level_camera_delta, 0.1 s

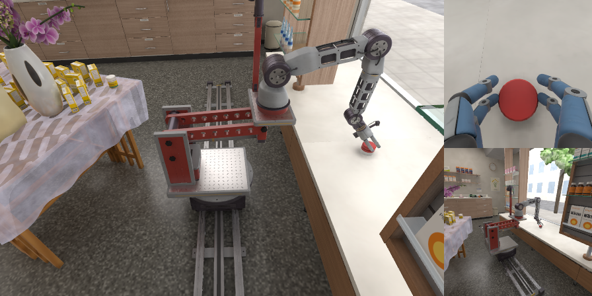R 834 965 1099, 66 75 -3, -4 0 -100, 64, tips 18 -40 147, 18 40 146, -18 42 147, -18 -42 147. Base. Camera 1035, -3 66 75, 100 4 0

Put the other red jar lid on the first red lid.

R500502500500500500505t500496500i500504500m500490499r500511499
